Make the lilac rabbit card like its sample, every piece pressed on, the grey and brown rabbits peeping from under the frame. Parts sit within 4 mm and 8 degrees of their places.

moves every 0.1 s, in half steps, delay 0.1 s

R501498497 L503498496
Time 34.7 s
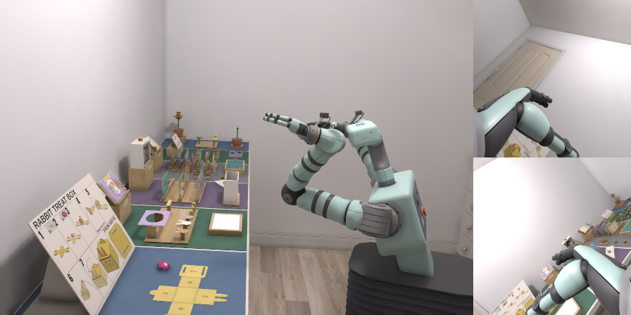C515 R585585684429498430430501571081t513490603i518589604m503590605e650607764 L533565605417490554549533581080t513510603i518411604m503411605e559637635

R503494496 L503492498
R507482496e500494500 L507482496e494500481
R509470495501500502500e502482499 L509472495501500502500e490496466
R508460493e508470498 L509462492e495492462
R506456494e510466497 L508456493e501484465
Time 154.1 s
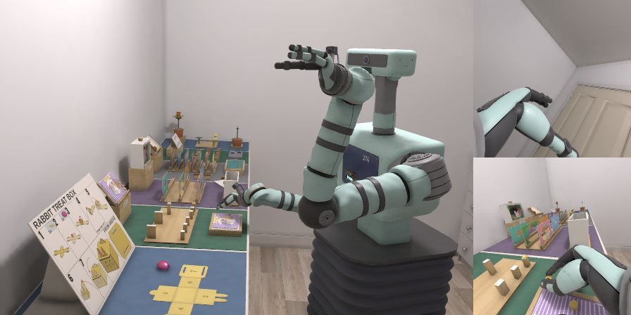C515 R495667671418558503504500600000t513530604i514548605m505537556e602655655 L522511462401490488485533593080t513510603i518411604m503411605e550597491

R567514481i501494498e567490488
R539524487t501507498m500500498
R518522495t501505499i500496499
R506516499t501503499i500497499m500500501
hold
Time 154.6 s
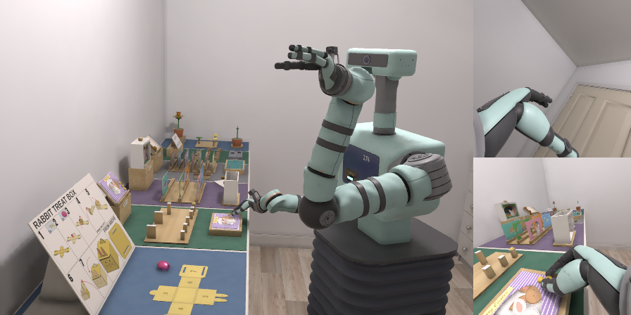C515 R505672668418558503504500600000t513530604i513548605m505537554e612654653 L522511462401491488485533593080t513510603i518411604m503411605e550597491

hold
Rm500500501
Rt499504499i501496499
hold
Rt500501500i500499500
Rt500499500i500501500
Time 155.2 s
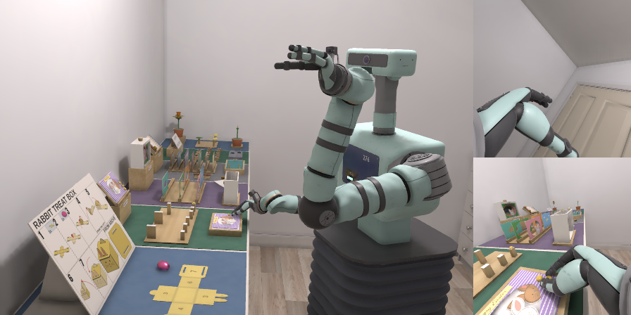C515 R505673668418558503504500600000t514530604i514549605m506537556e613653653 L522511462401491488485533593080t513510603i518411604m503411605e550597491

Rt500498500
Rt500498500i500502500
Rt499497500i499503500
Rt499496500i499505500
hold
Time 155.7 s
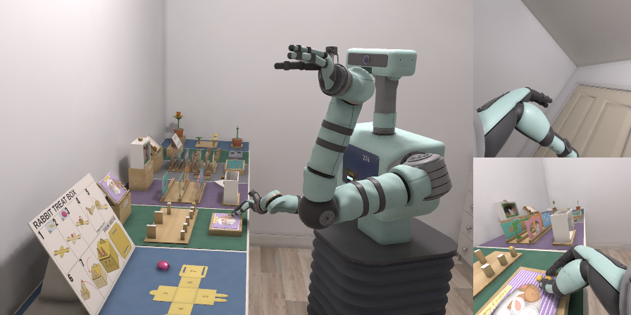C515 R505673668418558503504500600004t514527604i514550605m505537557e613653653 L522511462401491488485533593080t513510603i518411604m503411605e550597491

Rt499496500
Ri500501500
Ri500499500
hold
hold
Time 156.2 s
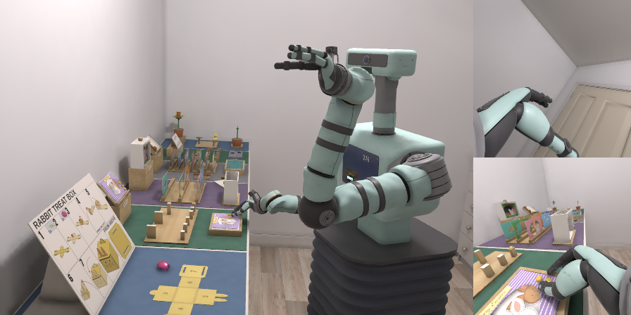C515 R505673668418558503504500600008t514525604i513554605m506537557e613653653 L522511462401491488485533593080t513510603i518411604m503411605e550597491

hold
R504488500t498502500i500498500m500499506
R507480501t498503500i500496500
R505486502t499504500
R503494501t500504500i500496500
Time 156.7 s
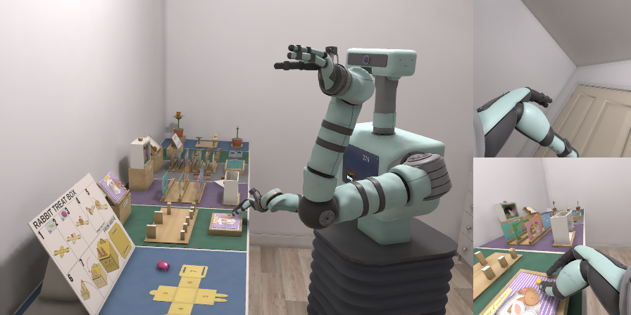C515 R505670668418558503504500600004t512527604i513550605m506536562e613653652 L522511462401491488485533593080t513510603i518411604m503411605e550597491

Rt500503500i500496500
Rt500504500i500496500
Ri500496500
Rt500504500i500496500
R503502501t500504500i501496500
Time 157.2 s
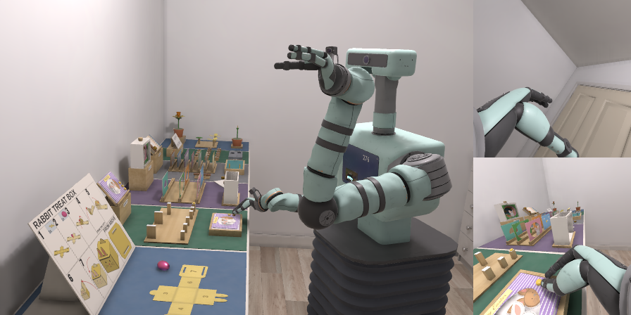C515 R505670668418558503504500600000t513532604i514545606m506536562e613653652 L522511462401491488485533593080t513510603i518411604m503411605e550597491

R503506501t500504500
R502508499t500504500
R502508499t500503499i500495498
R501508502t500508497i501490496m500500498
R501508502t501517492i504480491m500500497
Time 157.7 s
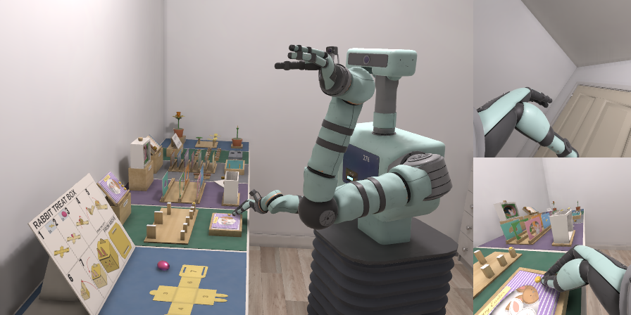C515 R506672668418557503504500600000t515534604i514543605m506536562e614653652 L523511462401490488485533593080t513510603i518411604m503411605e550597491

Rt502526487i506473485
Rm500500497
Rm500500497
Rt500525487
R500502500t500524487m500500498
R495486503t498516492i503483491m500500501e492500509
R484472509t497499498i500501498m500500503
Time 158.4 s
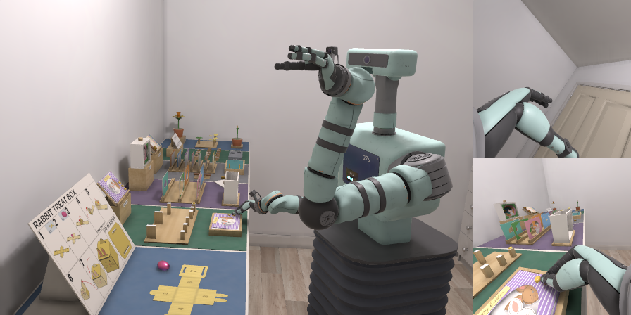C515 R505672668418557503504500600000t517536604i514542605m506536557e613653653 L523511462401491488485533593080t513510603i518411604m503411605e550597491

R455472526t496487501i499512500m500500505
R430484542t497487501i498514500m500500504
R417488549e416502534
R413488549e412494536
R413488549t500498500e412490531
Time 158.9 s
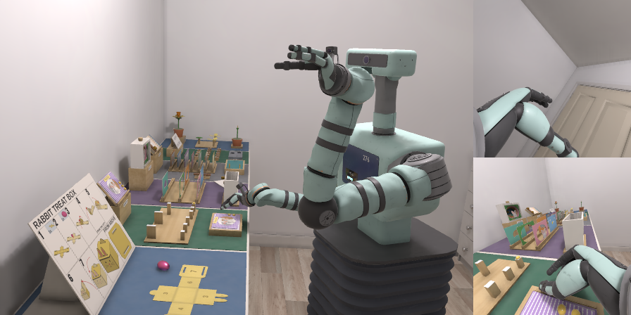C515 R491668676418558503504500600009t513524604i513554605m506536562e599654658 L522511462401491488485533593080t513510603i518411604m503411605e550597491

R415490548e414484526
R421496542e420482520
R431502537e430480514
R450512521
R472518507
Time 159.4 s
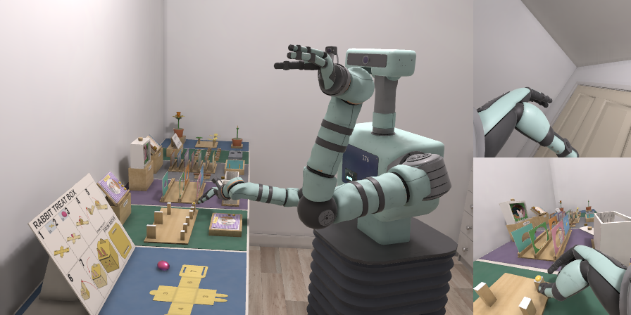C515 R468668689418558503504500600011t513522604i513556605m506536562e576650665 L522511462401491488485533593080t513510603i518411604m503411605e550597491

R491512500
R499502498
hold
hold
hold
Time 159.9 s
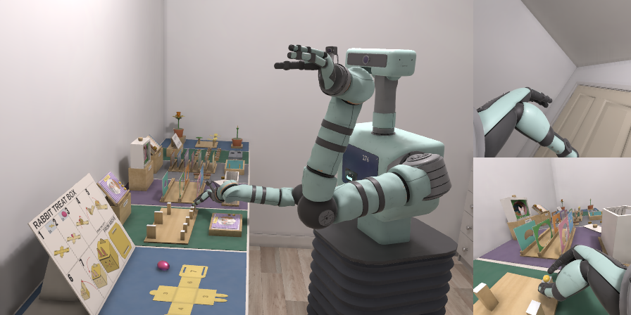C515 R463671690418558503504500600011t513522604i513556605m506536562e572650664 L522511462401491488485533593080t513510603i518411604m503411605e550597491

R503494501
hold
hold
R503496498
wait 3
Rt500505500i500496500
hold
Rt500505500i500496500
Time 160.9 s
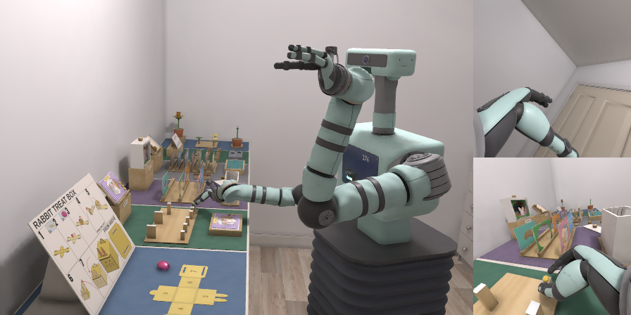C515 R464671690418558503504500600009t513524605i513555605m506536562e573650664 L522511462401491488485533593080t513510603i518411604m503411605e550597491

Rt500505500i501496500
Rt500499500i501496500
Ri501496500
Ri500496500
Rt500502500i500499500
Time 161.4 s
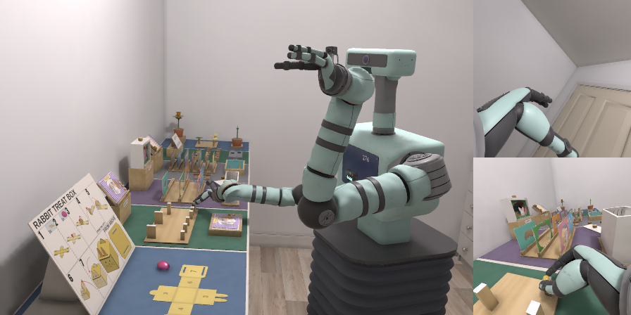C515 R464671690418558503504500600005t513525605i513549606m506536562e573650664 L522511462401491488485533593080t513510603i518411604m503411605e550597491

Rt500506499i500497499m500500499
Rm500500498
Rt500506499i500496499m500500497
hold
Rm500500498
Rm500500498
hold
Ri501496498
R500496500t499506498i501495498m500501498
Rt499507498i501494498
R500494500t500508498i501494498m500500498
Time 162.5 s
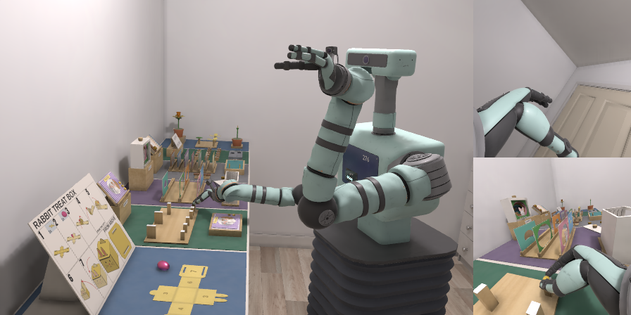C515 R464670690418558503504500600002t513528605i514548605m506537556e573650664 L522511462401491488485533593080t513510603i518411604m503411605e550597491

Rt500505499i501496499m500500499
R502492499
R502490499m500500501
R502490499i500496499
R502490499t500504499
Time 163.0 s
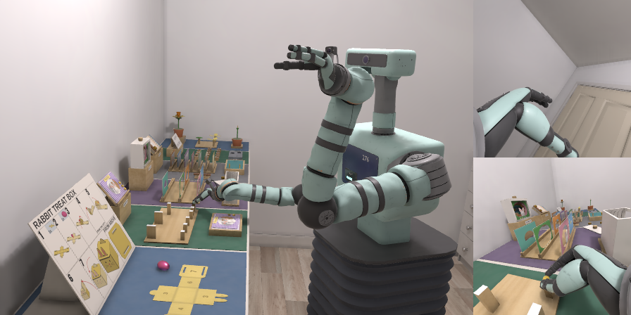C515 R463669690418558503504500600001t513529605i514548605m506537556e572650664 L522511462401491488485533593080t513510603i518411604m503411605e550597491

hold
hold
hold
R524490493
R549484486
R570488474e563514497
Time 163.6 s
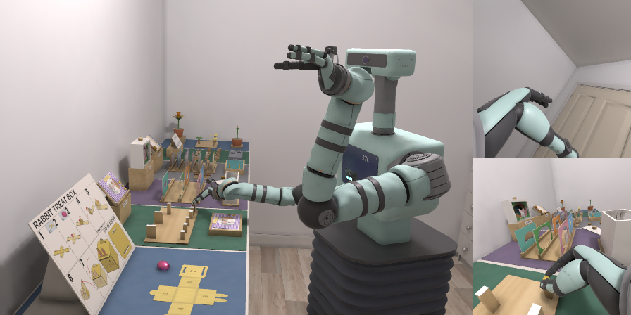C515 R467668689418558503504500600001t512529605i513548605m506537557e577651664 L522511463401491488485533593080t513510603i518411604m503411605e550597491

R582494463e575516490
R587498455t501505498i501495498e580516480
R589500454t501506498i501494498e582510474
R589500454t501507498i501493498m500500499e584506473
R587500455t501508498e584500473
